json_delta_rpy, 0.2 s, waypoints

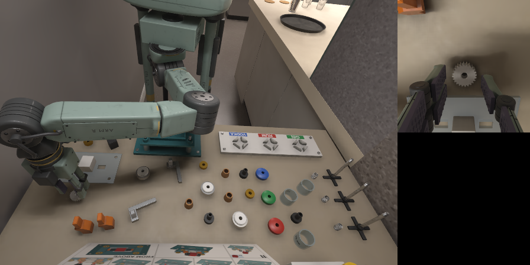R 729 -117 44, 0 0 -100, 21 -98 0, 43. Base. Camera 929 219 571, -68 -6 -73, -19 98 9

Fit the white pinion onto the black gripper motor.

{"arm": {"position": {"x": 0.5, "y": -0.4, "z": -22.7}, "rotation": {"roll": 0.2, "pitch": 0.0, "yaw": 0.2}}, "base": {"forward": 0.5, "left": -0.5, "turn_left": 0.0}}
